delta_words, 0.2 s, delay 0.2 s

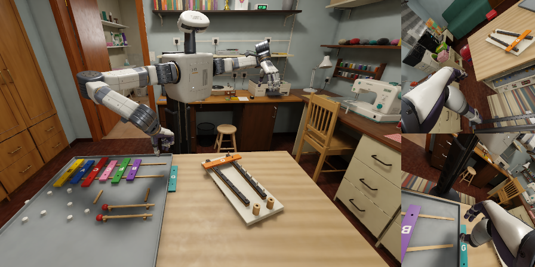R -173 420 668, -1 100 0, 37 1 93, 38, tips 15 20 125, 24 73 126, 7 73 126, -10 40 66, -22 39 59. L 360 224 1016, 0 100 0, -26 0 96, 96, tips 15 12 123, 21 -106 124, 4 -106 125, -13 -107 122, -28 -104 102. Base. Camera 533, 0 45 89, 100 1 0

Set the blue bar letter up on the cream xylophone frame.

R left 106 down 1 near 6 cw 19 open 1t500500500i500500500m500500500r500500500l500500499 L right 0 tipaway 0 B500500500
